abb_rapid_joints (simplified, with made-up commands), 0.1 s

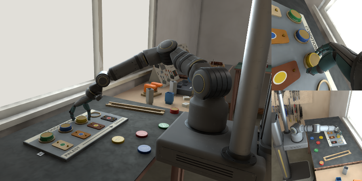R joints -140 -70 -122 84 -66 26 4, 614 49 33, 0 0 -100, 87 50 0, 59, tips 12 3 105, 18 74 106, 3 75 105. Torso joints 553. Base. Camera -66 758 453, 46 -84 -28, -87 -49 2
MoveAbsJ [-140.0,-69.8,-121.5,83.9,-66.1,26.2,3.6], v10, fine, tool0;
g_MoveTo 58.6;
Set_thumb [12.5,3.4,104.5];
Set_index [18.1,74.5,105.7];
Set_middle [3.1,74.7,105.1];
Set_torso [553.0];
Set_base [0.0,0.0,0.0];

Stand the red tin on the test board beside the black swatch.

MoveAbsJ [-138.4,-67.6,-120.6,86.0,-65.5,26.8,4.3], v100, fine, tool0;
g_MoveTo 58.8;
Set_thumb [12.6,2.7,104.5];
Set_index [18.1,74.7,105.7];
Set_middle [3.1,75.0,105.1];
Set_base [0.1,-0.2,0.0];
